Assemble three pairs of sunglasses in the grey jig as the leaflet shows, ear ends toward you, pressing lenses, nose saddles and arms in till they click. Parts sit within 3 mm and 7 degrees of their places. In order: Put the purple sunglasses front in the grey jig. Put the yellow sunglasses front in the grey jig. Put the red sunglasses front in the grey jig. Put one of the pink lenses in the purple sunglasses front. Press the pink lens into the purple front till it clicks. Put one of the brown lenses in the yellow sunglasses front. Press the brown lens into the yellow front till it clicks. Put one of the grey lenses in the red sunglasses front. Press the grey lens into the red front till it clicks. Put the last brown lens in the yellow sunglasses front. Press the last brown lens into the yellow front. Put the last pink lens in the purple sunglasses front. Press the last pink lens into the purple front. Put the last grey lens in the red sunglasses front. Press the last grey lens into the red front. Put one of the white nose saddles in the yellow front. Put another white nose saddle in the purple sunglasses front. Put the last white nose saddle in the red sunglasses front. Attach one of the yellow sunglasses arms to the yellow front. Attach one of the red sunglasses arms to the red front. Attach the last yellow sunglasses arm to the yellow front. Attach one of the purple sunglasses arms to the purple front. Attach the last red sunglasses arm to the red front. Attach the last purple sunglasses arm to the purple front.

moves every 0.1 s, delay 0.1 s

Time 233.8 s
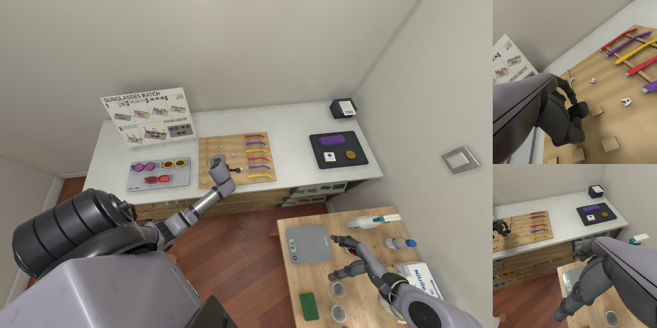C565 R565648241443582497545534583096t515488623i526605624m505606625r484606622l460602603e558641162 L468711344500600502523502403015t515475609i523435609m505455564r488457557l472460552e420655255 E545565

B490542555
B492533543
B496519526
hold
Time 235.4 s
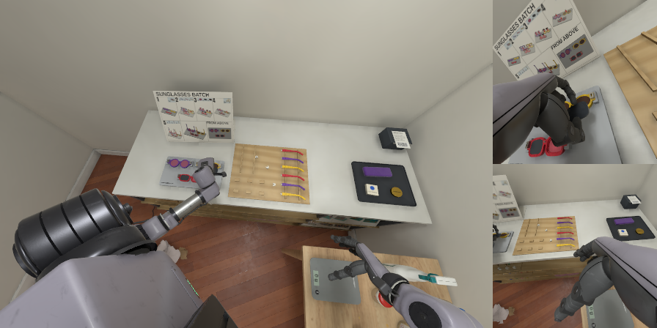C566 R569646235443582497544534583096t515488623i526605624m505606625r484606622l460602603e563640151 L453710332500600501520501402015t515474609i523435610m505455564r488457557l472460552e411649244 E546565

L452514485499505500500
L461522488499504500500
L474521491500503500500
L482515494500502500500
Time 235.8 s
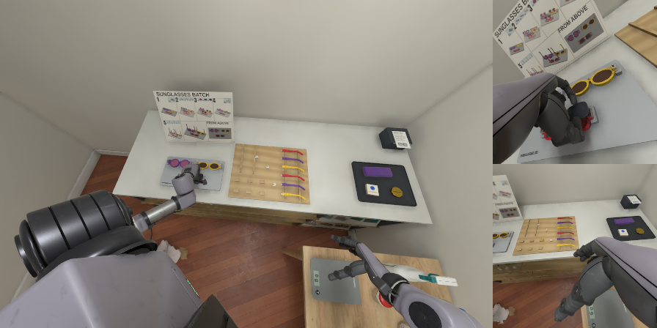C566 R569646235443582497544534583096t515488623i526605624m505606625r484606622l460602603e563639151 L434717326500600500514500401014t515474608i523435610m505455564r488457557l472460552e390637243 E546565

L491508497
hold
hold
hold
hold
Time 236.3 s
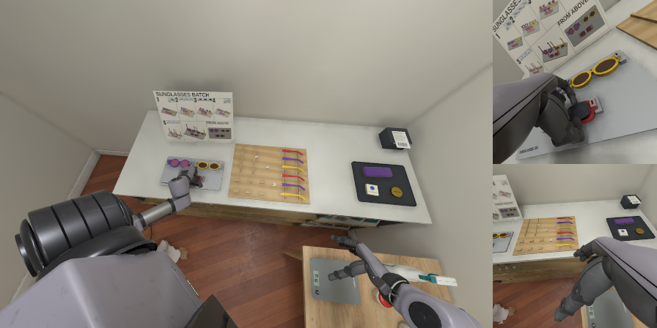C566 R569646235443582497544534583096t515488623i526605624m505606625r484606622l460602603e563640151 L431720325500600500512500401014t515474608i523435610m505455564r488457557l472460552e388635243 E546565

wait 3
L500503501500501502500
L501505502499502503500
L501505501499502502500
L500503501
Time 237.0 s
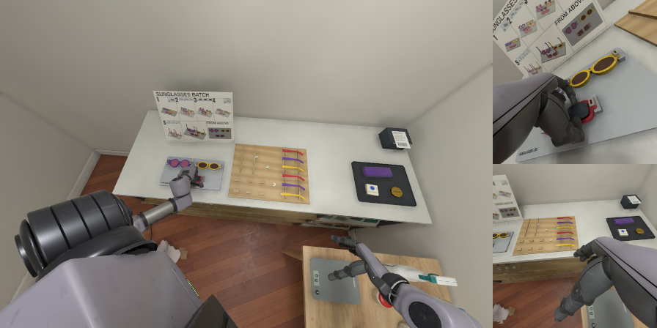C566 R569646235443582497544534583096t515488623i526605624m505606625r484606622l460602603e563640151 L431721325497600499510499401014t515474608i523435610m505455564r488457557l472460552e389636243 E546565

L500503500
hold
hold
Lt500497499i500503498
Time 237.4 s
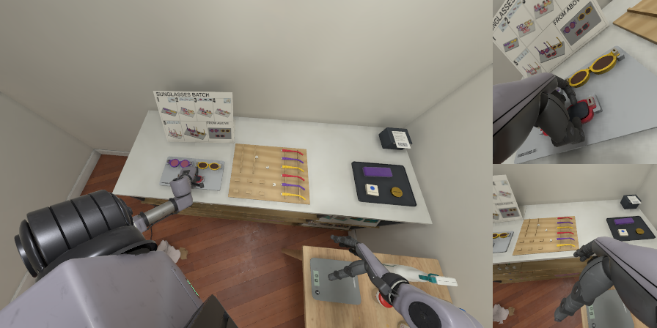C566 R569646235443582497544534583096t515488623i526605624m505606625r484606622l460602603e563640151 L431722325497600499510500400015t515474608i523435610m505455564r488457557l472460552e390637243 E546565

Lt500499500i500501500
Lt500501500i500499500
hold
Lt500501500i500498500
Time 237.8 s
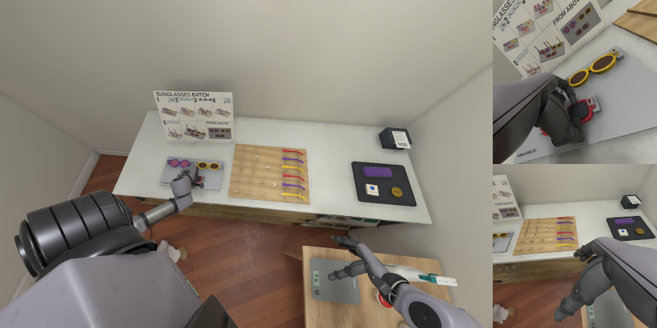C566 R569646235443582497544534583096t515488623i526605624m505606625r484606622l460602603e563640151 L431722325497600499510499400015t515475608i523435609m505455564r488457557l472460552e390637243 E546565

Lt500501500
hold
Li500498501
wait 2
L499499500500499499500t501496500i500503500m500501510r500503509l501502508
L499497500500498498500t501493500i500505500
L499497501500499498500t501490500
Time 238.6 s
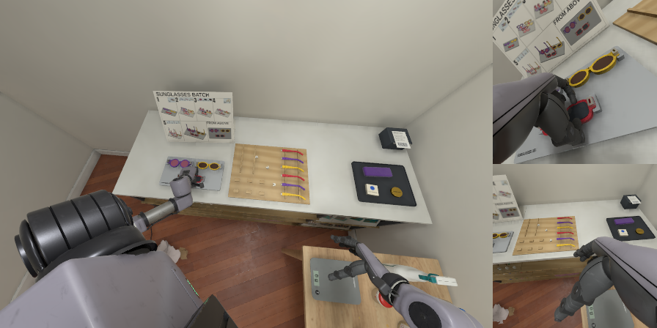C566 R569646235443582497544534583096t515488623i526605624m505606625r484606622l460602603e563640151 L431722325497600499511499401016t515475608i523433610m505456566r488458559l473461554e390637243 E546565

Lt500492500i499505500
Lt500499500i500505500
hold
Lt500501500
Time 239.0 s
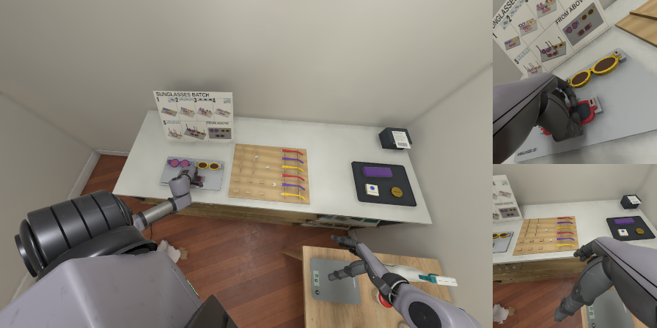C566 R569646235443582497544534583096t515488623i526605624m505606625r484606622l460602603e563640151 L431721325499600499511499401003t516466609i522440610m505456574r489460566l473462560e389636243 E546565

Lt500497500
Lt500500499i500501500
Lt500500499i500502499m500500498r500500499l500500498
L500503500i500501500m500501500r500500501l500500499
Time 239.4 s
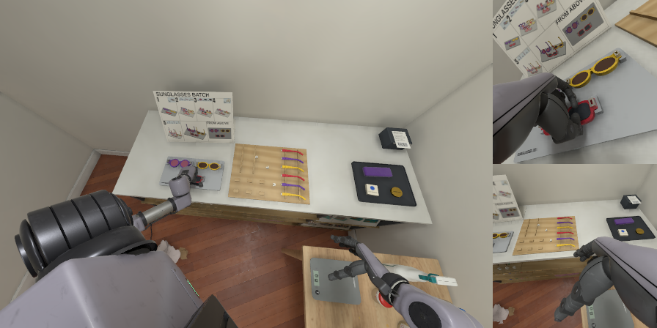C566 R569646235443582497544534583096t515488623i526605624m505606625r484606622l460602603e563640151 L431721325499600499511499401002t516466608i522442609m505456574r489460566l473462560e389636244 E546565

L500506500t500498500i500501500m500500499r500500499l500500499
L500507499m500500499r500500498l500500499
L500508499m500500498
L500509498m500500498r500499498l500500498
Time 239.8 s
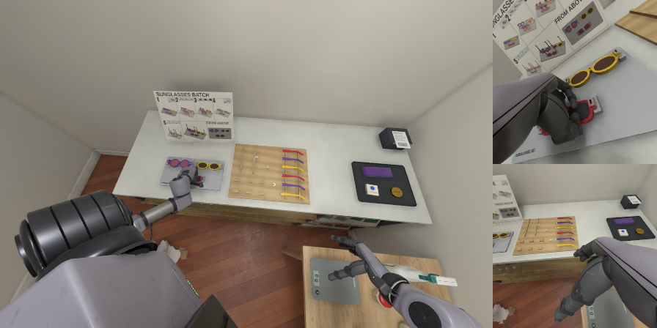C566 R569646235443582497544534583096t515488623i526605624m505606625r484606622l460602603e563640151 L431722326499600499511500401001t516466607i522444608m505456573r489460565l473462558e390637243 E546565

L500510498m500500498
hold
Lr500500499
L500505497
L500504497
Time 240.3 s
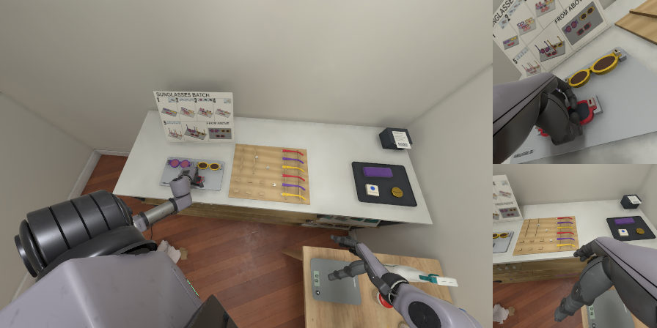C566 R568646235443582497544534583096t515488623i526605624m505606625r484606622l460602603e563640150 L431723326499600500511500401000t515466606i522445607m505457570r489459563l473462557e390637243 E546565

hold
Li500497502m500500504r500501504l500500503
L501500499500500500500t500499502i500497503
Li500496503
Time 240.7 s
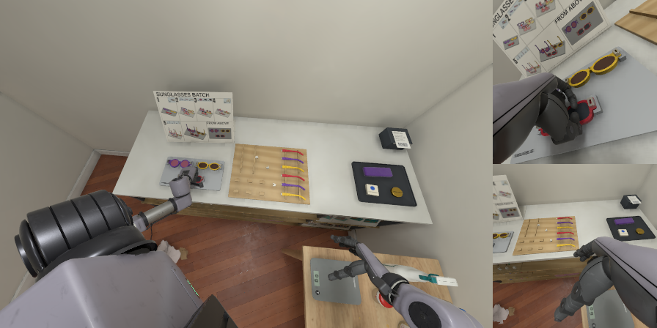C566 R568646235443582497544534583096t515488623i526605624m505606625r484606622l460602603e563640151 L431722326499600500511500401000t515465607i522445608m505457572r489460564l473462558e390637243 E546565

L500501500
Li500497502
Li500497502
L500499500t500503501i500495502
L500492500t500507501i501490501
L505482502500502500500t500508500i501488500
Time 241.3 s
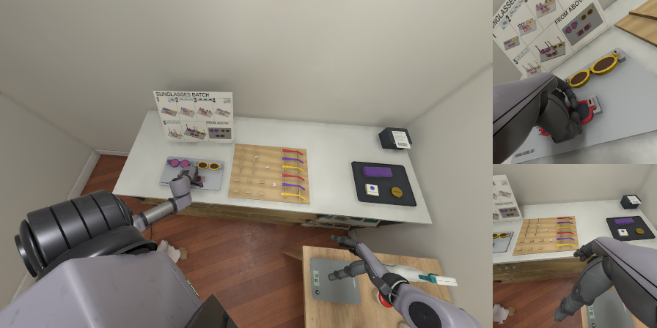C566 R569646235443582497544534583096t515488623i526605624m505606625r484606622l460602603e563640151 L431722326499600500511500401001t515465609i522441610m505457574r489460566l473462559e389637243 E546565

L519474508500507500500i500495499
L534472514499512500500t500502499i500501499
L548476520499518500500
L555483523499523500500
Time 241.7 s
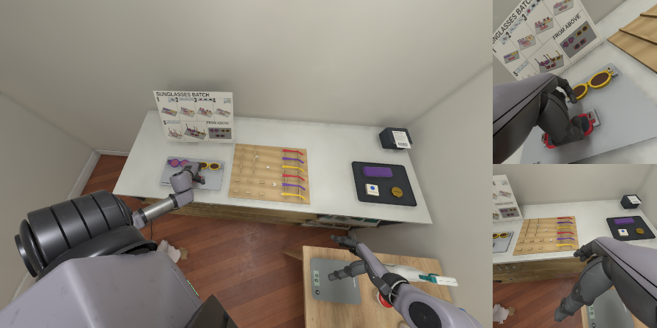C566 R569646235443582497544534583096t515488623i526605624m505606625r484606622l460602603e563639151 L439712329499600499502499400013t515472609i523433610m505457574r489460566l473462559e388636246 E546565

L558492524500525500500
L559497524500526500500
L561500525500527500500
L560500525499527500500
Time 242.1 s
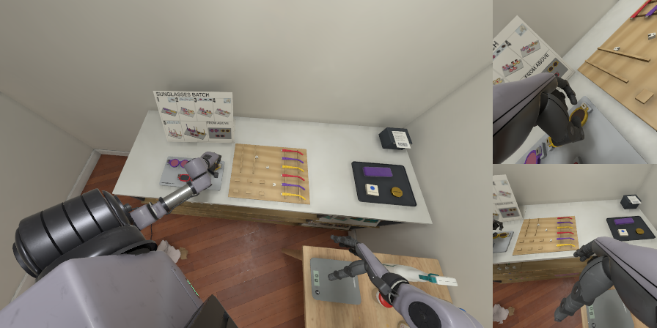C566 R569646235443582497544534583096t515488623i526605624m505606625r484606622l460602603e563640151 L464708339499600499466499406012t515472608i523435610m505457574r489460566l473462559e404645254 E546565

L559500524499527500500
L559500524500527500500
L559502524500526500500
L558507524500525500500
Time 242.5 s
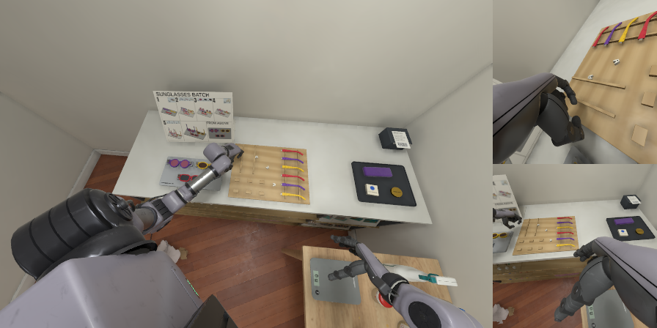C566 R569646235443582497544534583096t515488623i526605624m505606625r484606622l460602603e563640151 L489708349498600499432498427012t515472608i523435610m505457574r489460566l473462559e426651267 E546565

L552518522500521500500
L541526517500515500500
L529524511500509500500
L517517507501505500500
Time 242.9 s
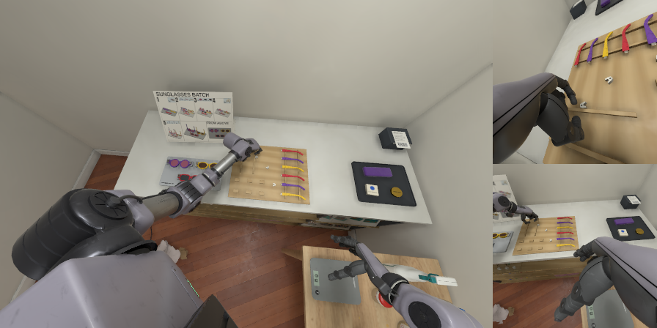C566 R569646235443582497544534583096t515488623i526605624m505606625r484606622l460602603e563640151 L512715359498600498413497451012t515472608i523435610m505457574r489460566l473462559e451647282 E546565

L507510503
hold
L499500500500500500500
hold
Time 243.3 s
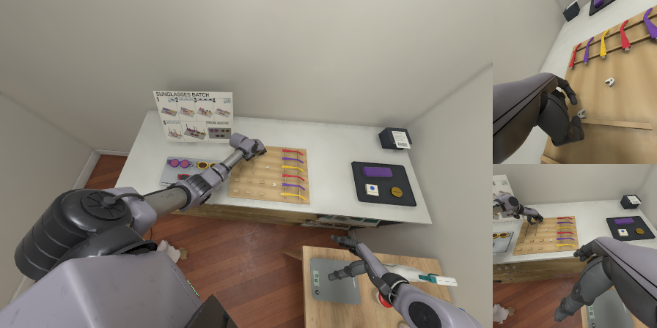C566 R569646235443582497544534583096t515488623i526605624m505606625r484606622l460602603e563640151 L517719361498600499411497455012t515472608i523435610m505457574r489460566l473462559e458644286 E546565

hold
hold
hold
L500506501
L500512501
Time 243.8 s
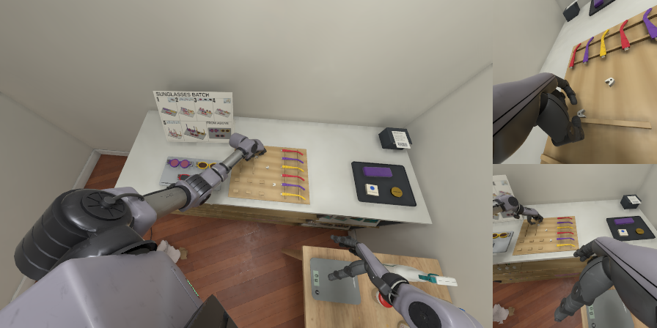C566 R569646235443582497544534583096t515488623i526605624m505606625r484606622l460602603e563640151 L516720361498600499410497455012t515472608i523435610m505457574r489460566l473462559e458644286 E546565

L500513501
L499510500
L500505500
hold
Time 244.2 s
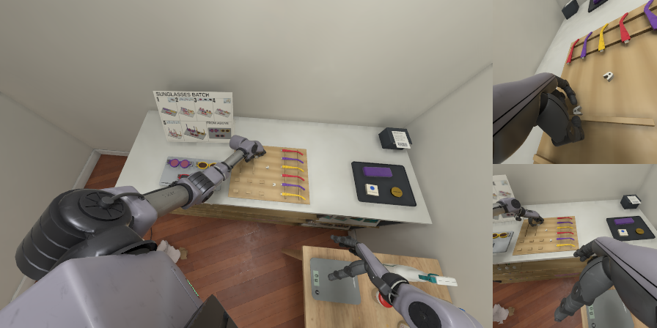C566 R569646235443582497544534583096t515488623i526605624m505606625r484606622l460602603e563640151 L516724361498600499411497455012t516472608i523435610m505457574r489460566l473462559e460642288 E546565

Lt500500501
hold
Lt500499501i500502500
Lt500496501i500505500
hold
Li500505500
Lt500498501i500505500
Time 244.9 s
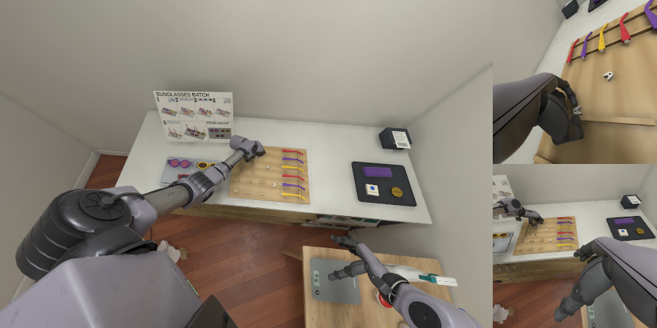C566 R569646235443582497544534583096t515488623i526605624m505606625r484606622l460602603e563640151 L516724361498600499411497455008t516470608i522439610m505457574r489460566l473462559e460642288 E546565

Lt500498501i500505500
Lt500498501i500505500
Lt500497501i500500499
Lt500496501i500499500
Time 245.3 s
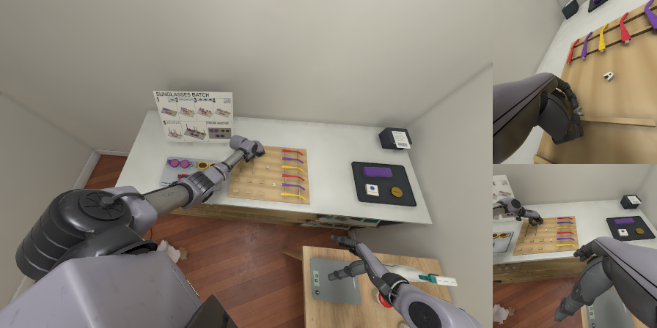C566 R569646235443582497544534583096t515488623i526605624m505606625r484606622l460602603e563640151 L517724361498600499411497455003t516468608i522444610m505457574r489460566l473462559e460642288 E546565

Lt500499500i500503499
Lt500498499i500506498m500500498r500499498l500500498
Lt500497498i499507497m500500497r500500497
Lt500494498i499507497m500500497r500500497l500500497
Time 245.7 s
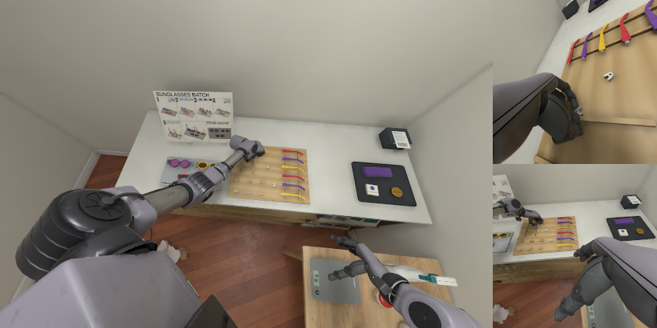C566 R569646235443582497544534583096t515488623i526605624m505606625r484606622l460602603e563640151 L517724361498600499411498455002t516467608i522444610m505457574r489460566l473462559e460642288 E546565

Lm500500497r500500497
Lt501493498m500500497r500500497l500500498
Li500507496m500500497r500500497l500500498
hold
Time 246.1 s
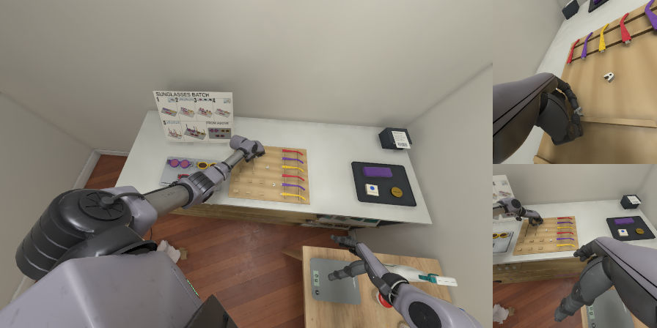C566 R569646235443582497544534583096t515488623i526605624m505606625r484606622l460602603e563640151 L517724361498600499411498455003t516468608i522444610m505456570r489460562l473462556e460642288 E546565

L498501498m500500497r500499497l500500498
L498494498t501494498i500506497m500500497l500499498
L496485499t501495498m500500497r500499497l500499498
L486474498500502500500m500500497r500499498l500499498
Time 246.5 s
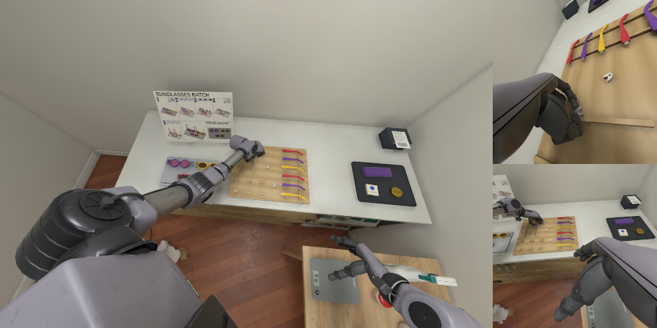C566 R569646235443582497544534583096t515488623i526605624m505606625r484606622l460602603e563640151 L517723361498600499410497455002t515467608i522444610m505456566r488459558l473462554e459643287 E546565

L474468495500503500500m500499498
L460472491500505500500r500499499l500499499
L450479490500506499500t501495498i500505498r500499500
L443489488499507499500
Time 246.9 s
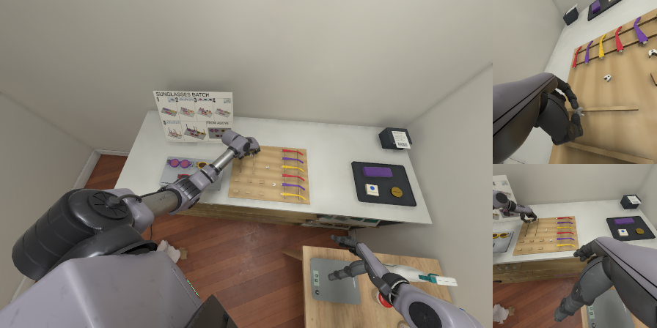C566 R569646235443582497544534583096t515488623i526605624m505606625r484606622l460602603e563640151 L506711359497600500409498459003t515468609i522445610m505456563r488458556l473461552e444647283 E546565

L441497487499508499500
L441500487499508499500
L441500488499508499500
L440501488499508499500m500500501r500500501
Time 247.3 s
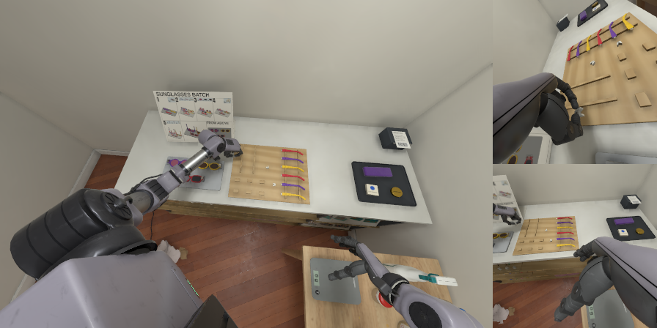C566 R569646235443582497544534583096t515488623i526605624m505606625r484606622l460602603e563639151 L482708353498600500405498469003t515468609i522445611m505455563r488457556l472460551e416643282 E546565

L442503488500507499500
L448512489500506499500
L456520491499505499500
L469520494499503499500t501497498i500503498m500500501r500501501l500500501
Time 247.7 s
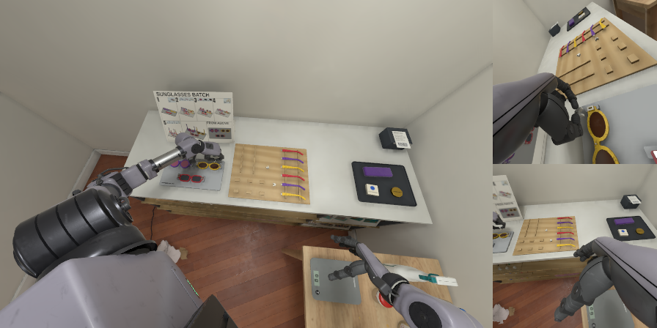C566 R568646235443582497544534583096t515488623i526605624m505606625r484606622l460602603e563639151 L457711348499600501402499480003t515468609i522445611m505455564r488457557l472460551e392630284 E546565

L480515496500502500500m500500502l500500502
L490509498r500501502l500501502
Lm500501502l500501502
Lr500500502
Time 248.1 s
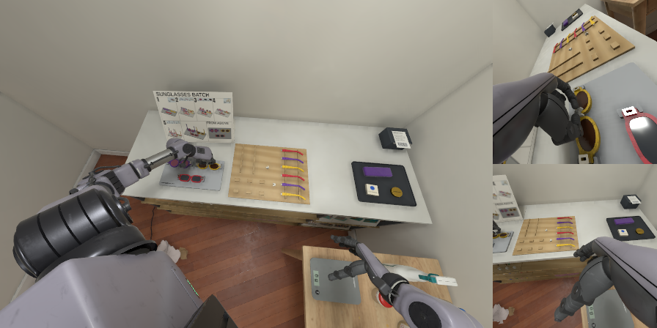C566 R569646235443582497544534583096t515488623i526605624m505606625r484606622l460602603e563640151 L447717346500600500401500483003t516468608i522445610m505456566r488458558l472460553e389627284 E546565

hold
hold
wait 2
L501501501505500499500
L502501502510500499500
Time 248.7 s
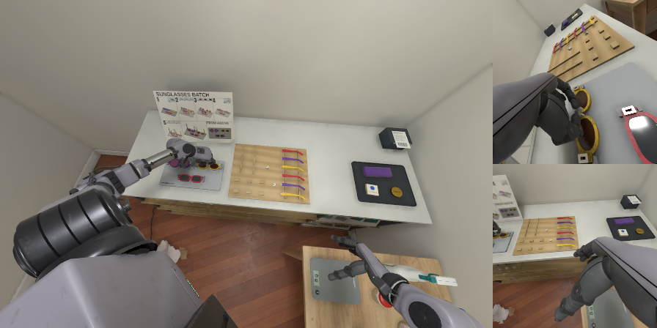C566 R569646235443582497544534583096t515488623i526605624m505606625r484606622l460602603e563640151 L447717347500600501401500483003t516468608i522445610m505456567r488458560l473461554e390627284 E546565

L502502501508500499500
L501503501
L500503501501500500500
L500503500
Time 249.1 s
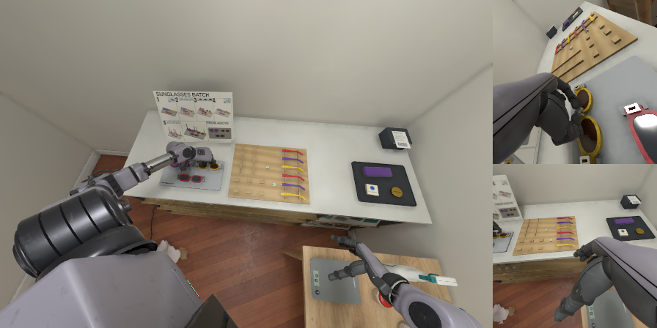C566 R569646235443582497544534583096t515488623i526605624m505606625r484606622l460602603e563640151 L448718348501599510401503483003t516468608i522445610m505456567r488458560l473461554e389628281 E546565

L500503500
L500503500
hold
hold
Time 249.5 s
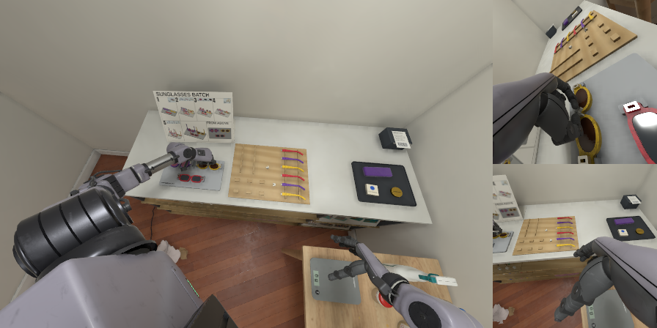C566 R569646235443582497544534583096t515488623i526605624m505606625r484606622l460602603e563640151 L448719348501599510401503483003t516468608i522445610m505456567r488458560l473461554e390629281 E546565

hold
L500501500t501495498i500505497m500500501
L500502500t501492497i499507496m500499499r500500498l500499499
L500504500t501491496i499508495m500499498l500499498
L500505500t501489496i499510495m500500497r500499497
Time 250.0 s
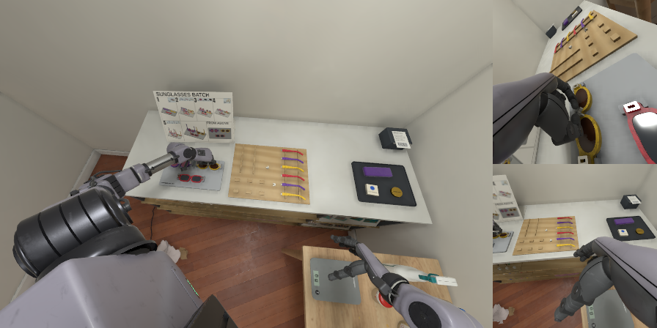C566 R569646235443582497544534583096t515488623i526605624m505606625r484606622l460602603e563640151 L448720348501599510401503483003t516468608i522445610m505456567r488458560l473461554e390629281 E546565

L500506499t502487495i499511494m500500497l500499498
L499507499t503485494i499512494r500499498
L499508499t504483492i499513493m500499498
Lt504482491i499514492
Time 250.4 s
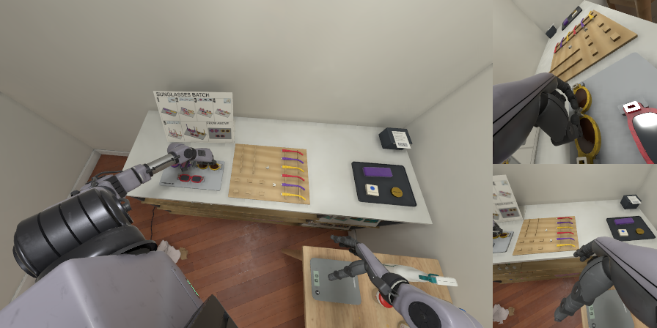C566 R569646235443582497544534583096t515488623i526605624m505606625r484606622l460602603e563640151 L448720348501599510401503483003t514468608i522446609m505456564r488457557l472460552e391630281 E546565

L499508499t504482492i499515491
L499507499
L499504499
L499501499
L499501499
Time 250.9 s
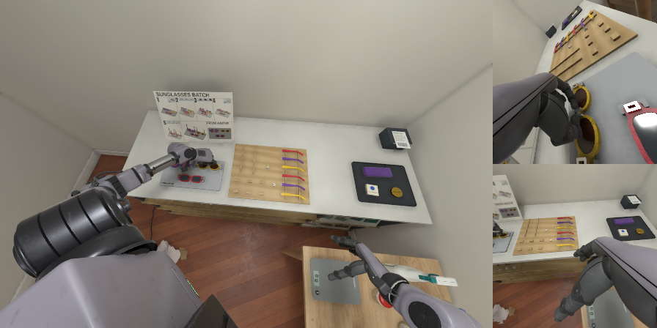C566 R569646235443582497544534583096t515488623i526605624m505606625r484606622l460602603e563640150 L448721348501599510401503483004t514469608i522446608m505455563r488457556l472460551e391630281 E546565

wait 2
L499501500t502491496i499508496
L499500500t500500499i500501500
Lt500501500i500499500
Lt500501500
Lt500502500i500498500
Li500498500
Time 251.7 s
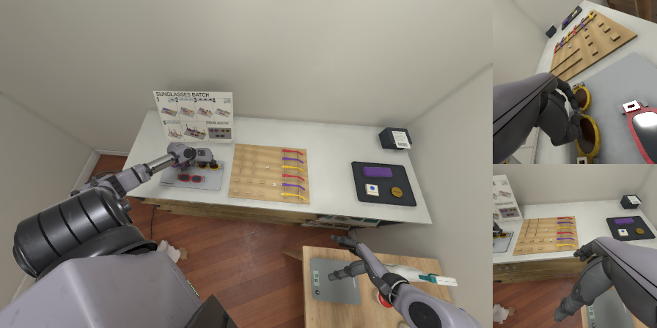C566 R569646235443582497544534583096t515488623i526605624m505606625r484606622l460602603e563640151 L448720348501599510401503483005t514470609i522445609m505455563r488457556l472460551e390630281 E546565

Lt501504500i501493500m500501504r500501503l500501503
Lt501502500m500502507r500502506l501502505
Lt501500500i500495501m500502507r500503507l501502506
L500497500i500497501m500500506r500502506
L500488500t501500500i500497501m500499505l500501503
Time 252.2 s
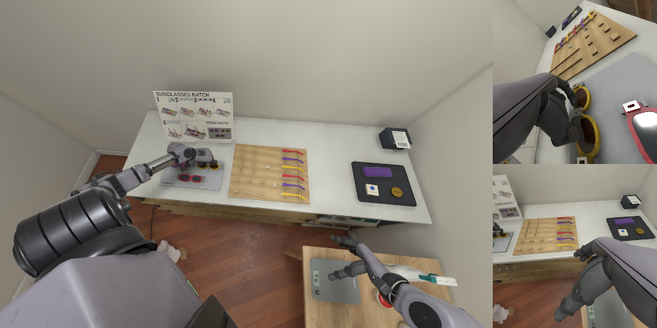C566 R569646235443582497544534583096t515488623i526605624m505606625r484606622l460602603e563640151 L448720348501599510401503483010t515472609i522438609m505457569r489459562l473462556e390630281 E546565

L507479500500499500500r500500502
L526474499499495500500m500500502
L545476498498491499500r500500501l500500501
L560484497498488499500
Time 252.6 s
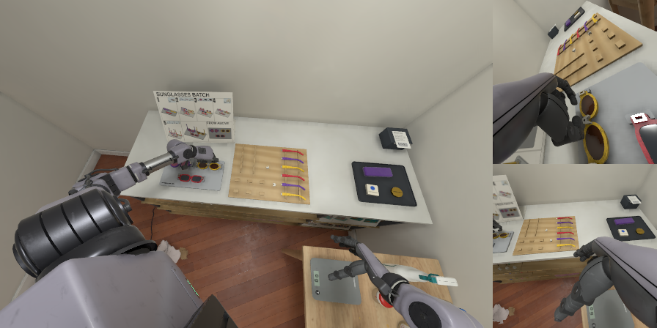C566 R568646235443582497544534583096t515488623i526605624m505606625r484606622l460602603e563640151 L452713347500600510402502480011t516472609i522436610m505456574r489460565l473463559e388627281 E546565

L565492497498486500500
L568497497498484500500
L568499498498484499500
L568500497498484499500
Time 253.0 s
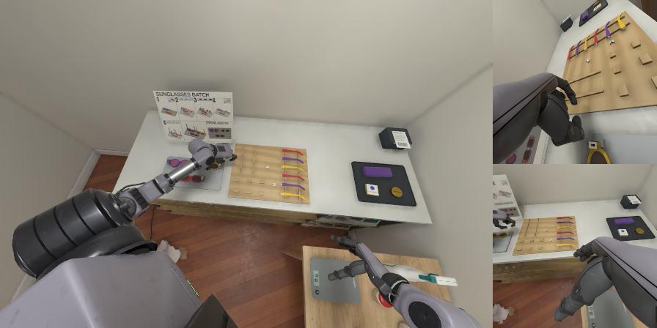C566 R569646235443582497544534583096t515488623i526605624m505606625r484606622l460602603e563640151 L479708346500600506408502461011t516472609i522435610m505456574r489460566l473463560e409644272 E546565

L567501497498484500500
L569501497498484500500
L566506497498486500500
L559519497498488500500
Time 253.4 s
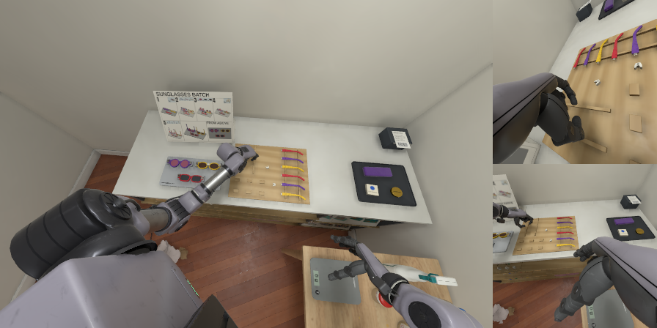C566 R569646235443582497544534583096t515488623i526605624m505606625r484606622l460602603e563640151 L509708345500600502420501440011t516472609i522435610m505456574r489460566l473463560e442652265 E546565

L550527497499491500500
L534525498500494500500
L519519499
L507510499
